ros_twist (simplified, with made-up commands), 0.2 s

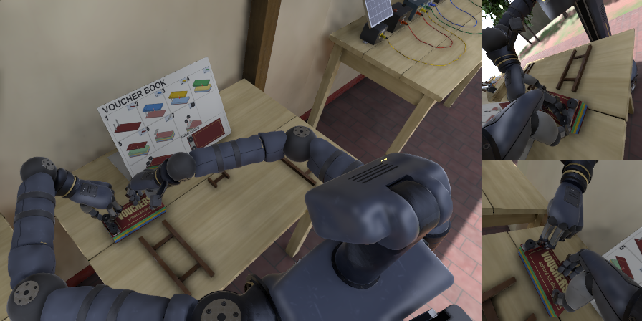R 522 234 55, -4 8 -100, 73 68 3, 36, tips 14 22 123, 21 73 125, 4 74 124, -12 75 122, -27 77 109. L 521 342 61, 2 -5 -100, 42 91 -4, 14, tips 15 -31 124, 24 -60 125, 7 -60 125, -10 -42 56, -22 -42 51. Base. Camera -34 313 928, 52 -37 -77, -47 -88 10

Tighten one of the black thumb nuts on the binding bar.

right_twist: {linear: {x: 0.000, y: 0.000, z: 0.000}, angular: {x: 0.00, y: 0.00, z: 0.00}}
right_gripper: {position: 0.037}
right_thumb: {thumb_x: 0.000, thumb_y: 0.003, thumb_z: 0.000}
right_index: {index_x: 0.000, index_y: 0.000, index_z: 0.000}
right_middle: {middle_x: 0.000, middle_y: 0.000, middle_z: 0.000}
right_ring: {ring_x: 0.000, ring_y: 0.000, ring_z: 0.000}
right_little: {little_x: 0.000, little_y: 0.000, little_z: 0.000}
left_twist: {linear: {x: -0.003, y: 0.001, z: 0.000}, angular: {x: 0.02, y: 0.04, z: 0.04}}
left_gripper: {position: 0.000}
left_thumb: {thumb_x: -0.002, thumb_y: 0.071, thumb_z: 0.030}
left_index: {index_x: 0.009, index_y: -0.035, index_z: 0.015}
left_middle: {middle_x: 0.000, middle_y: -0.030, middle_z: 0.015}
left_ring: {ring_x: 0.000, ring_y: 0.000, ring_z: 0.000}
left_little: {little_x: 0.000, little_y: 0.000, little_z: 0.000}
cmd_vel: {linear: {x: 0.000, y: 0.000}, angular: {z: 0.00}}
